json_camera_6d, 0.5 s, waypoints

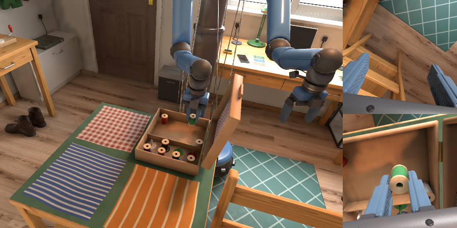R 90 14 933, -7 78 62, 96 22 -17, 28. L 449 15 798, -8 78 62, 99 -2 15, 94. Base. Camera 1465, 8 -78 -62
{"right": {"position": [0.090, 0.014, 0.933], "rotation": [0.271, -0.587, 0.763, 0.960, 0.224, -0.169], "gripper": 0.028}, "left": {"position": [0.449, 0.015, 0.798], "rotation": [-0.130, -0.622, 0.772, 0.989, -0.020, 0.150], "gripper": 0.094}, "base": [0.000, 0.000, 0.000]}

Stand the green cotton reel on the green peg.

{"right": {"position": [0.037, 0.083, 0.846], "rotation": [0.270, -0.578, 0.770, 0.959, 0.228, -0.166], "gripper": 0.018}, "left": {"position": [0.449, 0.015, 0.799], "rotation": [-0.130, -0.622, 0.772, 0.989, -0.021, 0.149], "gripper": 0.094}, "base": [0.000, 0.000, 0.000]}
